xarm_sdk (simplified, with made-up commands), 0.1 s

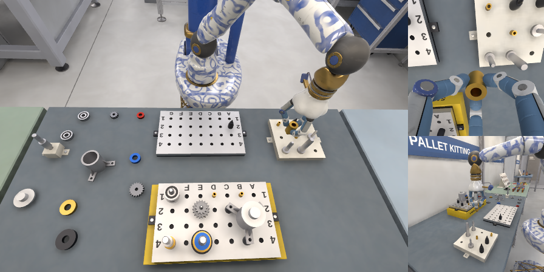R 479 268 1036, 0 0 -100, 57 82 0, 22, tips 0 -18 146, 16 10 147, -17 10 146. Base. Camera 820 -50 1525, -53 6 -85, 3 100 5
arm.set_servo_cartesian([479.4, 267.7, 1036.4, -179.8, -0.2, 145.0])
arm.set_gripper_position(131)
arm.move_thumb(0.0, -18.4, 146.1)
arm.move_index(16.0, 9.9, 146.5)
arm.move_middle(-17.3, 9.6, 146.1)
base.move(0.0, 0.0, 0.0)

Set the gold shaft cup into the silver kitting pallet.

arm.set_servo_cartesian([476.1, 213.4, 1037.3, -179.2, -0.3, 145.4])
arm.set_gripper_position(45)
arm.move_thumb(0.0, -1.9, 138.2)
arm.move_index(-5.7, -2.5, 133.6)
arm.move_middle(3.7, -2.3, 134.2)
